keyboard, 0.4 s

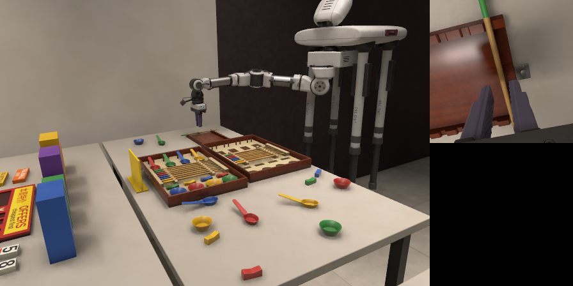R -107 426 1740, 1 100 1, -45 0 89, 20. Base. Camera 492, -1 30 95, 100 4 0

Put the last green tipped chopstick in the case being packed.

> d1 f37 x20
